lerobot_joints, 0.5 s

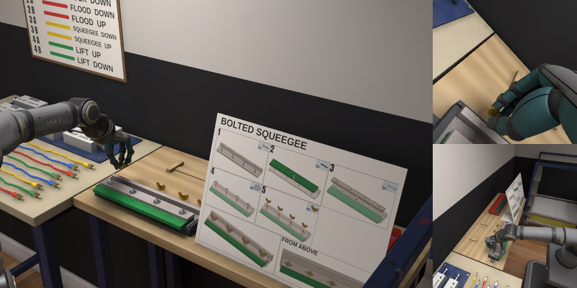R joints -62 30 -53 84 17 41 13, 568 184 78, 1 0 -100, 100 -2 1, 5, tips 13 29 104, 18 46 106, 4 48 105. Torso joints 441. Base. Camera -307 -802 784, 71 54 -45, 60 -80 -2
{"j1.pos": -62.0, "j2.pos": 30.4, "j3.pos": -53.5, "j4.pos": 83.8, "j5.pos": 16.9, "j6.pos": 41.2, "j7.pos": 12.5, "grip.pos": 7, "thumb_x.pos": 12.9, "thumb_y.pos": 28.9, "thumb_z.pos": 104.2, "index_x.pos": 18.1, "index_y.pos": 45.9, "index_z.pos": 105.7, "middle_x.pos": 3.6, "middle_y.pos": 47.9, "middle_z.pos": 105.1, "t1.pos": 441.5, "forward.pos": 0.0, "left.pos": 0.0, "turn_left.pos": 0.0}

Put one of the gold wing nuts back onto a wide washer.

{"j1.pos": -72.3, "j2.pos": 23.1, "j3.pos": -58.0, "j4.pos": 95.3, "j5.pos": 10.4, "j6.pos": 37.3, "j7.pos": 16.0, "grip.pos": 0, "thumb_x.pos": 14.2, "thumb_y.pos": 36.0, "thumb_z.pos": 102.1, "index_x.pos": 17.6, "index_y.pos": 41.3, "index_z.pos": 104.2, "middle_x.pos": 3.9, "middle_y.pos": 45.7, "middle_z.pos": 104.0, "t1.pos": 441.5, "forward.pos": -0.2, "left.pos": 0.1, "turn_left.pos": 0.0}
